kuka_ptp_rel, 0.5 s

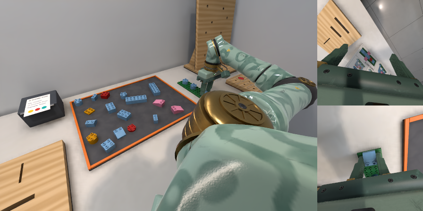R joints 124 137 -89 99 -142 127 136, 147 -673 25, -1 1 -100, 64 77 1, 31. L joints 151 29 -100 98 163 -116 106, 511 111 235, 1 0 -100, 0 100 0, 110. Torso joints 112. Base. Head -73 39. Camera 206 -81 390, 23 -74 -63, -96 -29 0

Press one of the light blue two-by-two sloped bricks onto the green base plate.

R: PTP_REL {A1 -0.30, A2 0.07, A3 0.49, A4 0.08, A5 0.16, A6 0.11, A7 -0.15}
R: GRIP(57.6)
L: PTP_REL {A1 -0.04, A2 0.08, A3 0.00, A4 0.07, A5 -0.05, A6 0.03, A7 -0.03}
